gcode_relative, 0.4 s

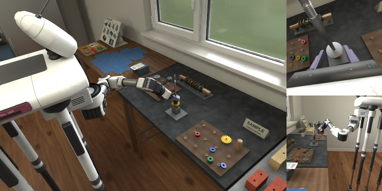R 723 5 143, 71 1 -71, 1 -100 0, 62. Base. Camera 167 -838 902, 31 75 -58, 88 -47 -13

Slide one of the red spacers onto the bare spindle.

G91 G1 X-35.0 Y61.4 Z13.2 A0.0 B-0.1 C2.0 S37.9
